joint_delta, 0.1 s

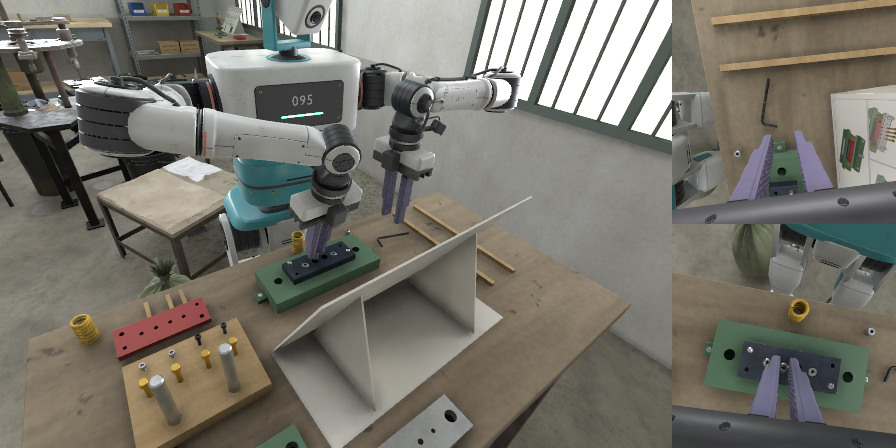R joints 104 20 -104 104 -65 83 -112, 342 -55 76, -25 -4 -97, -17 98 1, 13. L joints 97 45 -87 129 99 -93 5, 331 148 108, 0 -1 -100, 99 17 0, 31. Torso joints 310. Base. Camera 854 -282 539, -72 39 -58, 45 89 4

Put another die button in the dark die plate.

R495501497502494496501487 L500499500499500500501500 B500500500
